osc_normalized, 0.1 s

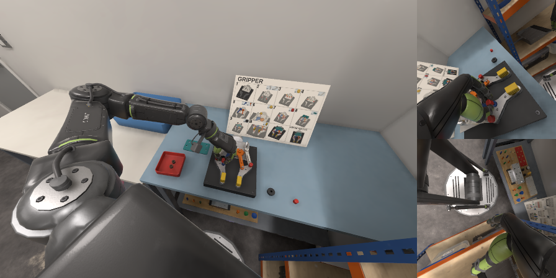R 1 -251 756, -43 -49 -76, 48 59 -65, 96, tips 15 -12 123, 21 106 124, 4 106 125, -13 107 122, -28 104 102. L 381 160 938, 0 0 -100, -39 92 0, 8, tips 15 -31 124, 24 -54 125, 6 -55 125, -10 -43 56, -22 -42 51. Base. Head 33 49. Camera 85 43 1425, 55 36 -76, 55 -84 0

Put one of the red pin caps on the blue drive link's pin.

[0.000, 0.000, 0.000, 0.000, 0.000, 0.000, -1.00, 0.000, 0.000, 0.000, 0.000, 0.000, 0.000, 0.000, 0.000, 0.000, 0.000, 0.000, 0.000, 0.000, 0.000, 0.000, 0.000, 0.000, 0.000, 0.000, 0.000, 0.000, 1.00, 0.000, 0.000, 0.000, 0.000, 0.000, 0.000, 0.000, 0.000, 0.000, 0.000, 0.000, 0.000, 0.000, 0.000, 0.000, 0.000, 0.000, 0.000, 0.000, 0.000]
